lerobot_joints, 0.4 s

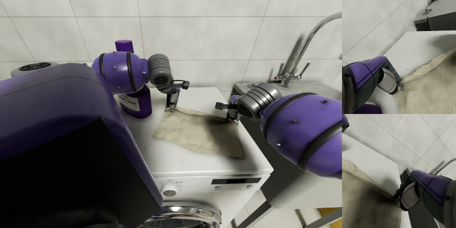R joints 121 -19 -93 56 -127 46 -132, 569 321 882, 18 17 -97, 71 66 25, 0, tips 15 32 124, 21 46 124, 4 45 125, -13 47 121. L joints -47 77 82 123 56 -76 66, 410 492 880, -1 -1 -100, -73 -68 1, 0, tips 14 -35 125, 17 -50 125, 4 -46 125, -12 -47 122. Torso joints 314. Camera 160 76 1209, 40 70 -60, 87 -50 0
{"right_j1.pos": 120.9, "right_j2.pos": -19.1, "right_j3.pos": -93.2, "right_j4.pos": 56.4, "right_j5.pos": -126.6, "right_j6.pos": 46.0, "right_j7.pos": -131.9, "right_grip.pos": 0, "right_thumb_x.pos": 14.8, "right_thumb_y.pos": 32.2, "right_thumb_z.pos": 123.7, "right_index_x.pos": 21.4, "right_index_y.pos": 45.8, "right_index_z.pos": 124.1, "right_middle_x.pos": 3.6, "right_middle_y.pos": 45.2, "right_middle_z.pos": 124.5, "right_ring_x.pos": -12.5, "right_ring_y.pos": 47.2, "right_ring_z.pos": 121.2, "left_j1.pos": -47.0, "left_j2.pos": 76.9, "left_j3.pos": 82.0, "left_j4.pos": 122.6, "left_j5.pos": 55.9, "left_j6.pos": -75.7, "left_j7.pos": 66.2, "left_grip.pos": 0, "left_thumb_x.pos": 14.4, "left_thumb_y.pos": -35.5, "left_thumb_z.pos": 124.6, "left_index_x.pos": 17.0, "left_index_y.pos": -49.5, "left_index_z.pos": 125.0, "left_middle_x.pos": 4.3, "left_middle_y.pos": -46.4, "left_middle_z.pos": 125.1, "left_ring_x.pos": -12.4, "left_ring_y.pos": -47.3, "left_ring_z.pos": 122.0, "t1.pos": 313.5}

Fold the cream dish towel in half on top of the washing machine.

{"right_j1.pos": 119.8, "right_j2.pos": -21.0, "right_j3.pos": -93.7, "right_j4.pos": 52.2, "right_j5.pos": -127.4, "right_j6.pos": 43.6, "right_j7.pos": -133.0, "right_grip.pos": 0, "right_thumb_x.pos": 17.6, "right_thumb_y.pos": 51.3, "right_thumb_z.pos": 117.3, "right_index_x.pos": 19.5, "right_index_y.pos": 35.2, "right_index_z.pos": 118.7, "right_middle_x.pos": 5.1, "right_middle_y.pos": 41.0, "right_middle_z.pos": 121.6, "right_ring_x.pos": -12.5, "right_ring_y.pos": 47.4, "right_ring_z.pos": 121.6, "left_j1.pos": -47.7, "left_j2.pos": 77.8, "left_j3.pos": 80.3, "left_j4.pos": 121.0, "left_j5.pos": 53.5, "left_j6.pos": -73.2, "left_j7.pos": 67.2, "left_grip.pos": 0, "left_thumb_x.pos": 17.0, "left_thumb_y.pos": -60.0, "left_thumb_z.pos": 115.0, "left_index_x.pos": 19.8, "left_index_y.pos": -35.5, "left_index_z.pos": 119.1, "left_middle_x.pos": 5.0, "left_middle_y.pos": -40.1, "left_middle_z.pos": 122.0, "left_ring_x.pos": -12.4, "left_ring_y.pos": -47.6, "left_ring_z.pos": 121.9, "t1.pos": 313.2}
